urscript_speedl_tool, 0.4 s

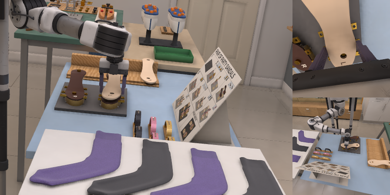R -61 623 1765, 2 100 -1, 100 -2 3, 73. Base. Camera 687, 4 34 94, 99 -12 0

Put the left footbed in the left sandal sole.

speedl(in_tool([0.000, 0.000, 0.021, 0.00, 0.00, 0.00]), a=5)
rq_move(106)
set_base([0.000, 0.000, 0.000])
